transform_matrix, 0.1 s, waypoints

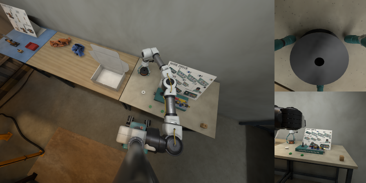R 712 57 17, 0 0 -100, -100 8 0, 110, tips 0 -61 200, 53 30 199, -54 31 200. Base. Camera 97 8 954, 35 8 -93, 21 -98 0
matrix: -0.084 -0.996 -0.004 0.712 -0.996 0.084 -0.001 0.057 0.001 0.004 -1.000 0.017; gripper: 0.110; thumb: 0.000 -0.061 0.200; index: 0.053 0.030 0.199; middle: -0.054 0.031 0.200
base: 0.000 0.000 0.000

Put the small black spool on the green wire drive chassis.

matrix: -0.085 -0.996 -0.003 0.712 -0.996 0.085 0.000 0.057 0.001 0.003 -1.000 0.016; gripper: 0.097; thumb: 0.000 -0.054 0.200; index: 0.046 0.026 0.199; middle: -0.048 0.028 0.200
base: 0.001 0.000 0.000
